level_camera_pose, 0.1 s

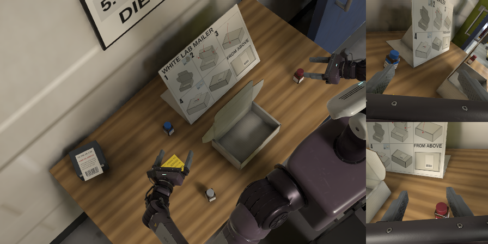R 362 1526 863, -85 40 34, 40 8 91, 65. L -156 1528 525, 28 24 93, 91 -36 -18, 110. Base. Camera 2488, -8 92 39, 100 9 0
R591881466415540534540508591065 L461882381528524593591464482110 B500500500

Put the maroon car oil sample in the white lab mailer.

R592889467432550553563503578065
